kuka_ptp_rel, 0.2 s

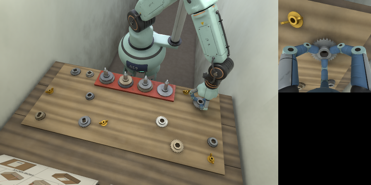R joints -52 31 103 -13 39 -8, 282 400 30, 0 1 -100, 35 94 1, 29, tips 0 -24 132, 19 11 132, -19 11 132. Torso joints 209. Base. Camera 805 176 730, -58 -11 -81, -24 97 3

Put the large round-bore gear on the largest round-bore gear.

PTP_REL {A1 1.13, A2 -5.64, A3 4.59, A4 0.44, A5 0.84, A6 -1.59}
GRIP(14.6)
SET_index({index_x -1.1, index_y -1.1, index_z -1.0})
SET_middle({middle_x 1.1, middle_y -0.6, middle_z -0.7})
